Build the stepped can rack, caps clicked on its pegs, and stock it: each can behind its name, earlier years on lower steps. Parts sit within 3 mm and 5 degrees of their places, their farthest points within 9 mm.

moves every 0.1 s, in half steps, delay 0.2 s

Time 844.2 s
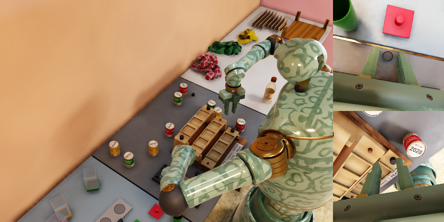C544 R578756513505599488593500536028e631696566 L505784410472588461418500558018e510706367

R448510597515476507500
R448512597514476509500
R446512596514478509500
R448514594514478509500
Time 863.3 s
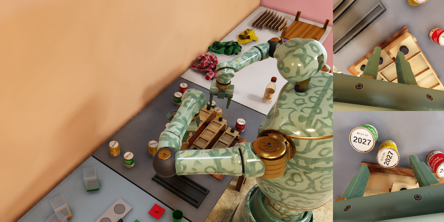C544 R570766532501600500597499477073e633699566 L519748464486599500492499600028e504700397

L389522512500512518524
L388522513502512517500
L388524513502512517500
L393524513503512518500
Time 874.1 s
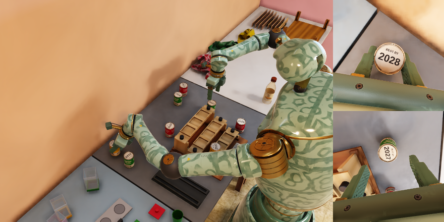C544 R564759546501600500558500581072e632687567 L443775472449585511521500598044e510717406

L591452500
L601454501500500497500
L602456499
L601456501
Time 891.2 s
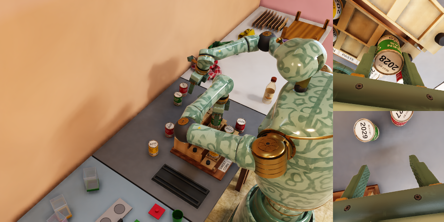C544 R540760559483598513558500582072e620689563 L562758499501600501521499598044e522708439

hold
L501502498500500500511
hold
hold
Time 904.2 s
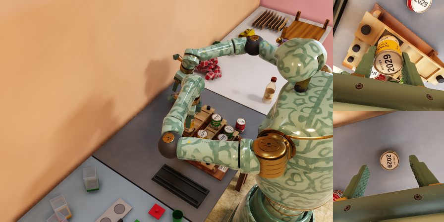C544 R520759562477596518558499581072e604689553 L529747484500600500521500598043e508702416

L501508498
hold
hold
L500502500500500500511
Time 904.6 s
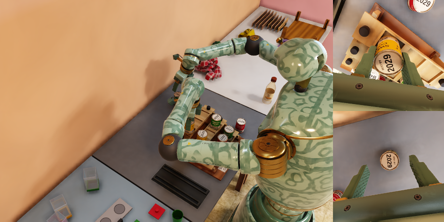C544 R520759562477596518558499581072e604689553 L529750484500600501521499598043e509705415

hold
hold
L501500498
R500500500 L501494498
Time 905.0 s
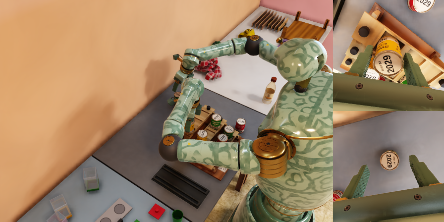C544 R520759562477596518558499581072e604689553 L528750484500600501521499598054e509705415

R500516500 L501472498
R498536499 L498448499
R497552500 L491434498
R497560500 L481434495
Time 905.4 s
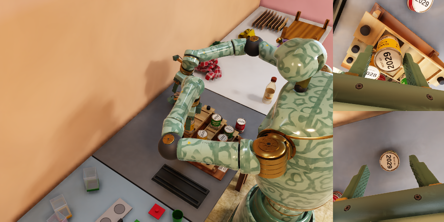C544 R520761562477596518558499581072e603690553 L529746484500600501521499598054e508703415

R498558499 L459462490
R500552500 L438496487
R500542500 L420528483
R500528500499500502462 L412546481500500500518e500548472
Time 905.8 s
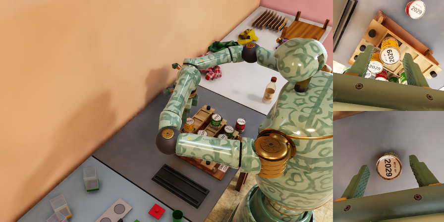C544 R520774562477596518558499581072e601697551 L522736483500600501521499598054e506694414

R500512500 L410554480e503552474
R501502498500500500500 L413554480e505546481
L428544484
L446532486500500503500
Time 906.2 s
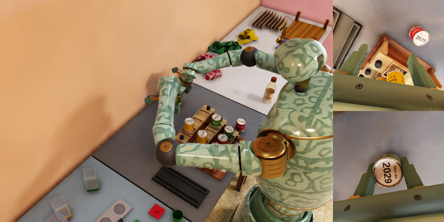C544 R519779562476596517558500581043e601701549 L503746478501600500521500598072e506702408

L472516493
hold
hold
R503496500
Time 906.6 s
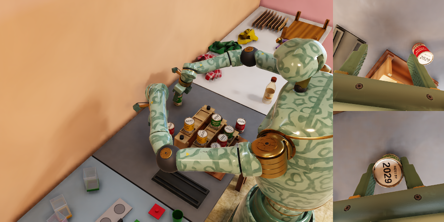C544 R519779562477596518558499582043e601701549 L493752476500600500522500598072e507708406

R503476500
R503452497
R506422487
R515404473
R526404456
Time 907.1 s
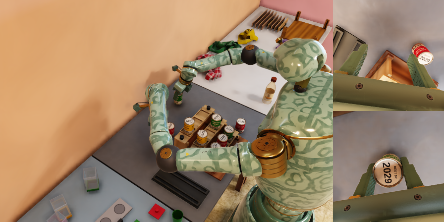C544 R520775562477596518558499581043e602698551 L493752476500600500521500598072e507708406

R536416439
R544432422
R550448412
R554460404
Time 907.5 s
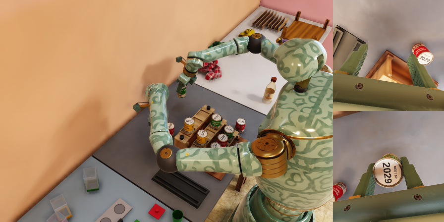C544 R524756553476595518558499581043e607686556 L494752476500600500521500598072e507708406

R554466404e506464499
R555468403
R552470406
R547476412 L500500500
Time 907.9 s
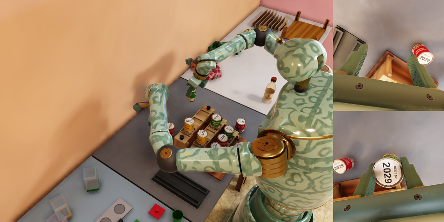C544 R535746533476596517558500581043e610678558 L494752476500600500521500598072e507708406

R541486425
R526508446
R514526467
R507522485
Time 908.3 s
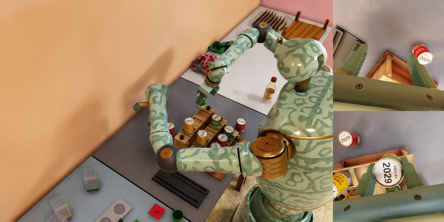C544 R544742515476596517558500581043e608673556 L493752476500600500521500598072e507708406

hold
hold
R501498498
hold
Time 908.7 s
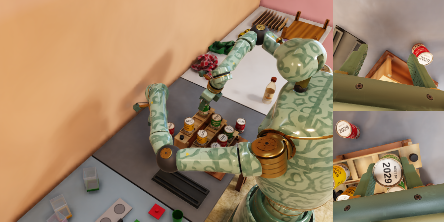C544 R546746511477596517558500581043e606676555 L493752476500600500521500598072e507708406

hold
R500502500 L501498498
R498510499
R498516499
R500516500
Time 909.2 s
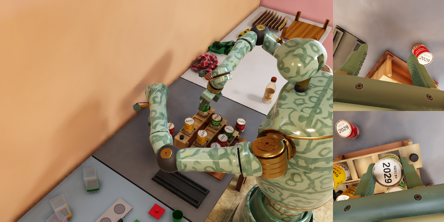C544 R546747511477596517558500581043e606676555 L493752476500600500521500598072e507708406

R501516498
R501514498
R500508500
hold
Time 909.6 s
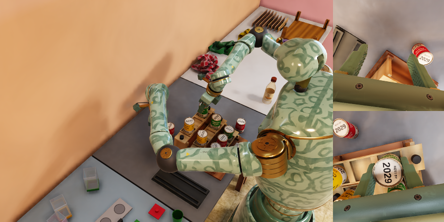C544 R546751511477596517558500581043e605678554 L493752476500600500521500598072e507708406

hold
hold
R500504500500500500511
hold
hold
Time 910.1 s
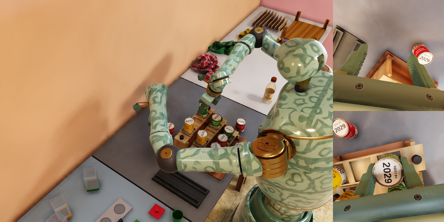C544 R546751511476596517558500581043e605679554 L493752476500600500521500598072e507708406

R501498498
R504486498 L508502509
R503464500 L517512527
R504444501500498497500 L527524549
